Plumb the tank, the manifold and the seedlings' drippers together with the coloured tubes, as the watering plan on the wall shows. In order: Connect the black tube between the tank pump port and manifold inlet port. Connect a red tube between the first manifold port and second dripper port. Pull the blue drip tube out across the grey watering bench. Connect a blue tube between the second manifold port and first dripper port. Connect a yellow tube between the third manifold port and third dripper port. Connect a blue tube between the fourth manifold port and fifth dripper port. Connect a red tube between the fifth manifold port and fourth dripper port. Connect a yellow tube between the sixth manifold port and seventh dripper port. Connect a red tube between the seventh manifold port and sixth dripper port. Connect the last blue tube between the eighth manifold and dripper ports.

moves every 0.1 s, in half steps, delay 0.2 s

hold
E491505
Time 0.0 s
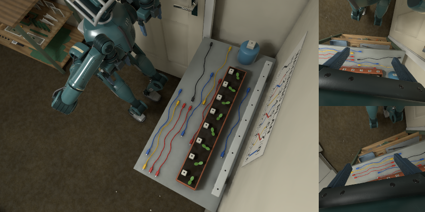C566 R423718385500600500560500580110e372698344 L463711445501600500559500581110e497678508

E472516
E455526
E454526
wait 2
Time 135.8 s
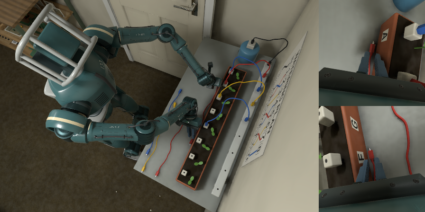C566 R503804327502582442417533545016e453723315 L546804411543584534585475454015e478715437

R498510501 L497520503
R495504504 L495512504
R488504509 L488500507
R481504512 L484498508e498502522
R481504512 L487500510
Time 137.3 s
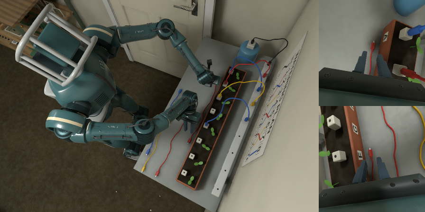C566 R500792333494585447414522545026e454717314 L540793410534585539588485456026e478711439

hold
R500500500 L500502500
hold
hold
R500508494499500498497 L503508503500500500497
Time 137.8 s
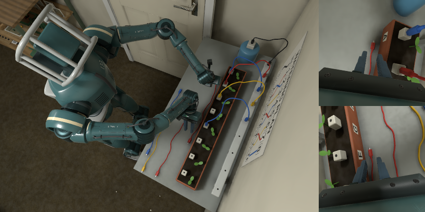C566 R500792333493585447413521545026e454717314 L540793410534586539588485456026e478710438

R501518487499502496500 L509518507499498498500
R501530480499504496500 L516532513499498496500
R500538474499504496500 L520542518499498496500
R502542471497504497500 L521544520499498496500
R502540471497504497500 L520542518498500494500
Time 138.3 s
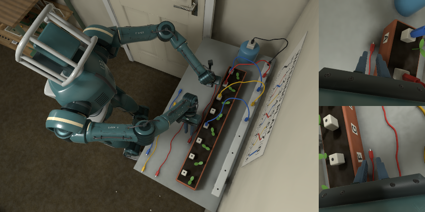C566 R500797330494584447415524547023e454719313 L543798412535585539589484457023e478713438

R500534478499502496500 L517536515
R500528483 L514528514
R499520487 L513522510
R501514491 L510518509
R503508497
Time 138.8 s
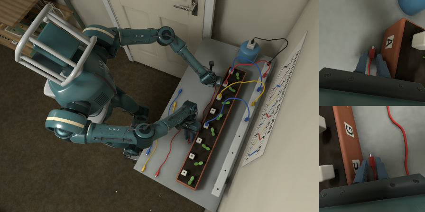C566 R499807323495584445416527548023e452725311 L547807416539585536587479456023e477721436

hold
L504504500
R503506497500502500477 L504504500501496504477
hold
hold
R502504499
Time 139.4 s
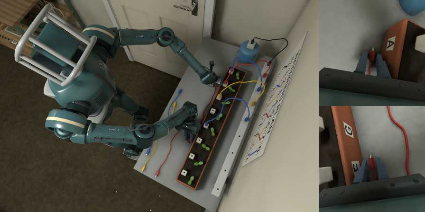C566 R499807323494584445417526549023e452725311 L547808417538585537588479456019e477722436

hold
hold
R501492508505500496500 L498492494498496505500
R500480517510500492500 L491480488490496506500e503478514
R499458530516500487500e506456465 L480456478480498508500e502458538
R495442541523500482500e504446455 L470436469471498509500e499448556
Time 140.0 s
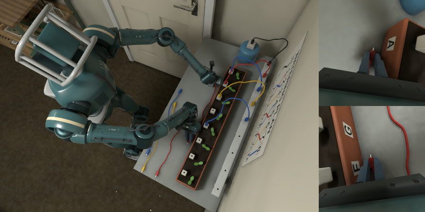C566 R500806324496585447417527549013e452723308 L547808417536586536588481457014e477720438

R496438538527502481500 L464440465468496511500
R500442528527504481500 L467448459467494509500
R502448510525506481500 L470456452468490506500
R500454496525506481500 L474464446467484504500
R501458487525508481500 L475470443468482502500
